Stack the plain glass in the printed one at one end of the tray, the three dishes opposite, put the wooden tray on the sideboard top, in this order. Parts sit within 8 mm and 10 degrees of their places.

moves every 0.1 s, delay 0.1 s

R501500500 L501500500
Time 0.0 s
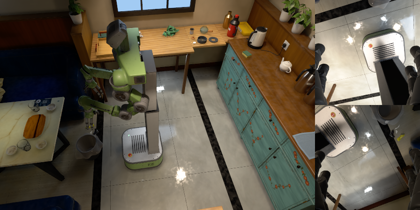C551 R361824551499600498407500536126t518426647i518574647m482574647r482426647e430790576 L369839488498600503514498599126t518574647i518426647m482426647r482574647e444798478

R496500507503499502500 L497499494497498502500
R488501519508497505500 L491499484492494505500e501499500
R477501534514495508500 L482496472487490510500e501499500
R467499547520492510500 L474492461483486515500
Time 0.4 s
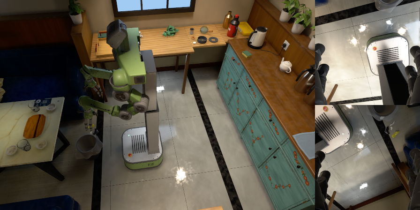C551 R358825557494600506406493533126t518426647i518574647m482574647r482426647e429791575 L366839483493600495508506599126t518574647i518426647m482426647r482574647e444798478

R462494554523490511500 L469485456481484519500
R461489555525489511500 L467480457481484522500
R462484554526489510500 L467475461482486524500
R463480550526488509500 L467470466484487525500
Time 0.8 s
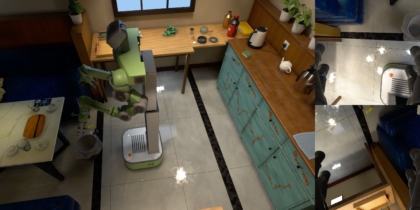C551 R341822581477590537405471512126t518426647i518574647m482574647r482426647e425795574 L352832464471589465480530593126t518574647i518426647m482426647r482574647e442801478

R464477546526488508500 L468465472487489527500
R465474542526488507500 L469462477489492528500
R465471539525487507500 L470460482490494529500
R466469535525487506500 L470457487492496530500
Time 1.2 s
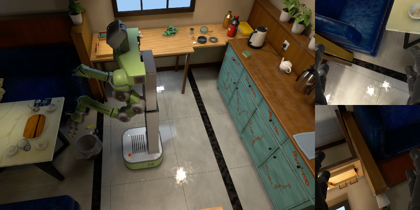C551 R324811601460569561409462483126t518426647i518574647m482574647r482426647e419799574 L337817451447565445454533583126t518574647i518426647m482426647r482574647e440806478

R467467530525487505500 L472456493494499530500
R467466526525488505500 L474455498496501530500
R468465522525488504500e493500502 L476454504497504529500
R470466519525488503500e493500502 L478454509498506528500e499504500
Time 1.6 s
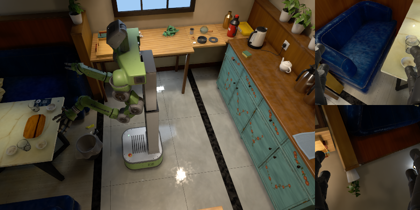C551 R309797614445541572417469454126t518426647i518574647m482574647r482426647e415802574 L324797449427533441442516580126t518574647i518426647m482426647r482574647e439810478

R471465515525487503500 L481454514499508528500
R471464512525488503500 L484455519500511527500
R473464508525488503500 L487457524501514526500
R474465505526488502500 L489459528501515524500
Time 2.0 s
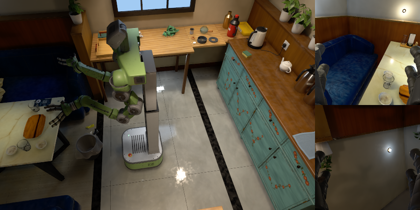C551 R295781620431513571427488432126t518426647i518574647m482574647r482426647e411802575 L315777456413501451451494587126t518574647i518426647m482426647r482574647e438812479

R476466502526489501500 L492461531501517522500
R478467500527490501500 L496464535501519520500
R480469496528490501500 L499468538501521518500
R481471494528490501500 L501472541500523515500
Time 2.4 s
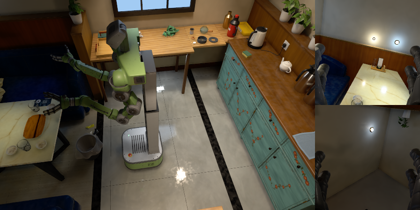C551 R283764621420483557440520422126t518426647i518574647m482574647r482426647e405802578 L311758473407470478483480597126t518574647i518426647m482426647r482574647e437814479

R485477493524492500500 L503480537499520511500
R490485493518494500500 L504488528499515507500e503496500
R493490494514496499500 L504493521499512504500e502495499
R494491494513496499500 L504495519498510503500
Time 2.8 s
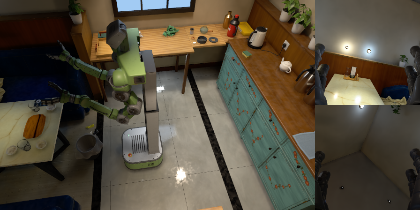C551 R278757618415470544447541426126t518426647i518574647m482574647r482426647e403802579 L312752486408460499507480598126t518574647i518426647m482426647r482574647e437813479

R495490494512496500500 L504496519498510503500
R496493495511497500500 L504497518499509502500
R497494495510497499500 L505497515499508501500
R497496495509498499500 L505499515498508501500
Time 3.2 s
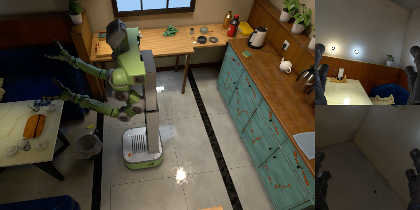C551 R274754615413464533452556433126t518426647i518574647m482574647r482426647e402800581 L313750494410457512521482596126t518574647i518426647m482426647r482574647e443799478

R497496495509498499500 L505498516498509501500
R496496495510498499500 L504499516499508500500e501485500
R496496495510498499500 L503499515499507500500e499498500
R495497494511497499500 L504500517498509500500e499500500
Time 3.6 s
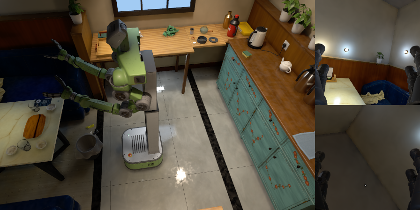C551 R272753613411461525454566440126t518426647i518574647m482574647r482426647e400799582 L315750501413457523532484593126t518574647i518426647m482426647r482574647e445790478

R493497490519495497500e498499502 L507506527495514498500e500498500
R490501486527494495500 L511514537493519495500e500498500
R488509485533494492500 L512522541491520492500
R488514486535495491500 L512529539489519488500
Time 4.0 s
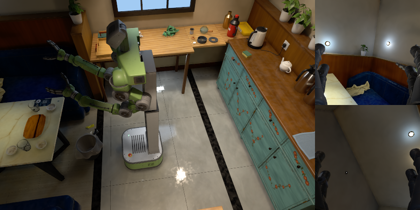C551 R268754607407463504464587466126t518426647i518574647m482574647r482426647e397800585 L318756517419466547553490584126t518574647i518426647m482426647r482574647e445790478

R489523489536495490500 L512537533488517485500
R490531493538494488500 L512545526487515482500
R492540498538494485500 L512551519486512479500
R495547504537495483500 L512553511485509478500
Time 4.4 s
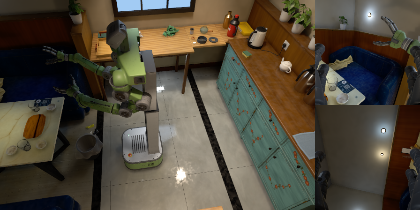C551 R262768603403485481482597516126t518426647i518574647m482574647r482426647e393799589 L323776529427497568568489573126t518574647i518426647m482426647r482574647e445790478

R500552513537495480500 L513556502484505476500
R505557521536495478500 L513558493483501474500
R511559529535495476500 L513557484483497474500
R517560535533495474500e496467511 L514556476483494474500e492524501
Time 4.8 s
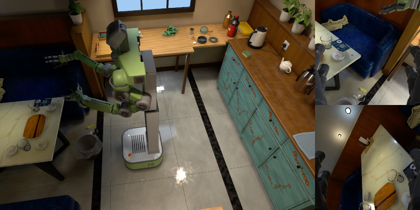C551 R263791610405522477504581559126t518426647i518574647m482574647r482426647e391796593 L328799529434534567566483573126t518574647i518426647m482426647r482574647e445790478

R525557542531495473500 L517553469482490474500e492526501
R533554545529495472500 L518548462482487474500e495509501
R540548549526495471500 L521542457483484475500e496501500
R546540550523495470500e496494507 L522535454482482477500e497497500
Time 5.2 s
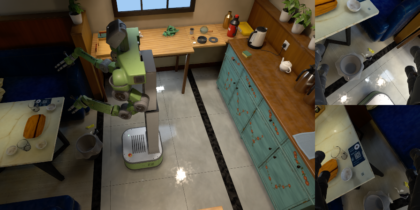C551 R275817630425565490523540589126t518426647i518574647m482574647r482426647e390787598 L335823513446572543546482587126t518574647i518426647m482426647r482574647e444796478

R548532547519495471500 L523528454483482480500e497498500
R547524542515495473500 L522521457484482483500e496500500
R537515530510497479500 L517513466488486488500
R525507518506498486500 L512507478492490492500
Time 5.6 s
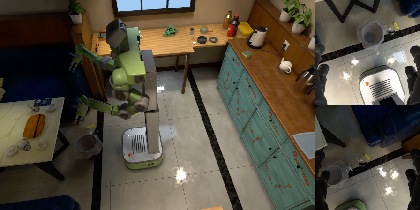C551 R298832651459591506524504597126t518426647i518574647m482574647r482426647e387783604 L345835492463592509516497599126t518574647i518426647m482426647r482574647e443796478

R513502508503499493500 L507503489496495496500
hold
hold
L501499500
hold
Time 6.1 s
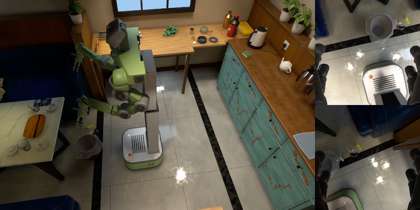C551 R301833653465593508523500597126t518426647i518574647m482574647r482426647e386782605 L347836489466594504511500599126t518574647i518426647m482426647r482574647e443795478

R501499499
hold
R502498498 L502499499
hold
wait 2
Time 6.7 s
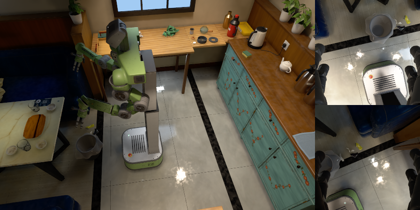C551 R301832653465593508523500597126t518426647i518574647m482574647r482426647e387782605 L347836489466594504511500599126t518574647i518426647m482426647r482574647e443795478

hold
B503504500
B510510500
B517518500
B523525500
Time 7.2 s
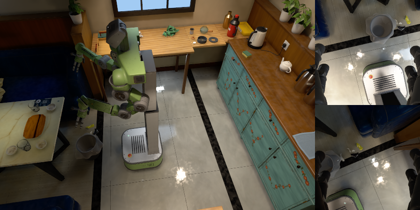C551 R300832652465593508523501597126t518426647i518574647m482574647r482426647e385782602 L346836488466594504511500599126t518574647i518426647m482426647r482574647e442795476

B529532500
B535537500
B539542501
B542546501
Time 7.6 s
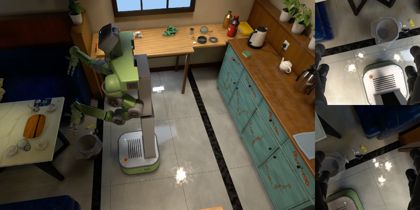C551 R288832633465593508523500597126t518426647i518574647m482574647r482426647e371782582 L334836470466594504511500599126t518574647i518426647m482426647r482574647e428795456

B544548500
B546549500
B546549500
B546549500
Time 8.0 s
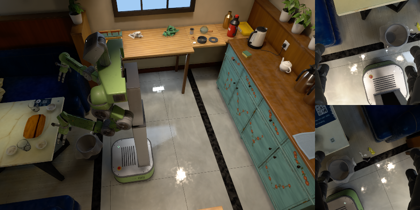C551 R271832610465593508523500597126t518426647i518574647m482574647r482426647e355782558 L317836446466594504511500599126t518574647i518426647m482426647r482574647e412795432

B544548500
B541545501
B537540501
B533535500
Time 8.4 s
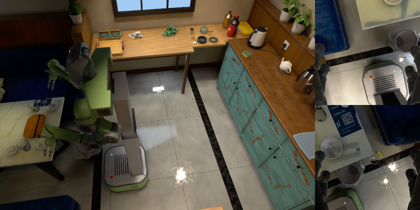C551 R255832586465593508523500597126t518426647i518574647m482574647r482426647e340782536 L302836422466594504511500599126t518574647i518426647m482426647r482574647e397795410

B528530500
B521523500
B515516500
B508509500
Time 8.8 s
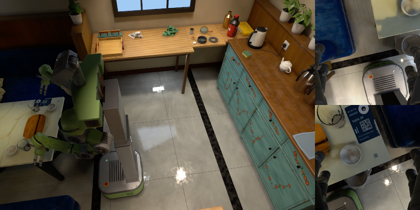C551 R247832573465593508523500597126t518426647i518574647m482574647r482426647e333782526 L293836410466594504511499599126t518574647i518426647m482426647r482574647e390795399

B505504500
B510504500
B521509500
B533514499
